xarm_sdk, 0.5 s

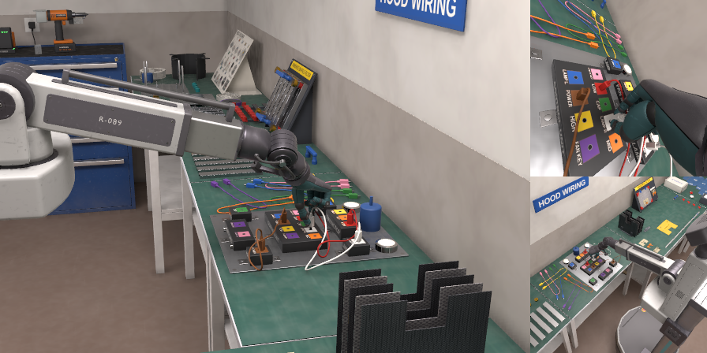R 686 76 57, 7 -8 -99, 71 71 -1, 0, tips 14 38 121, 16 61 122, 7 33 70, -8 28 64, -17 31 57. Base. Camera 357 -1375 678, 14 93 -33, 99 -15 0
arm.set_servo_cartesian([685.9, 76.4, 57.1, -179.5, 5.8, 134.9])
arm.set_gripper_position(0)
arm.move_thumb(13.6, 38.3, 121.1)
arm.move_index(15.9, 61.0, 121.9)
arm.move_middle(6.6, 32.9, 70.2)
arm.move_ring(-8.0, 28.5, 64.2)
arm.move_little(-17.0, 30.7, 57.0)
base.move(0.0, 0.0, 0.0)

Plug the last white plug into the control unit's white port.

arm.set_servo_cartesian([685.5, 76.6, 56.9, -179.3, 5.0, 134.9])
arm.move_thumb(16.5, 50.3, 116.6)
arm.move_index(17.9, 48.0, 118.2)
arm.move_middle(6.5, 32.9, 70.1)
arm.move_ring(-8.6, 28.7, 62.6)
arm.move_little(-16.0, 30.8, 57.7)
base.move(0.1, 0.0, 0.0)
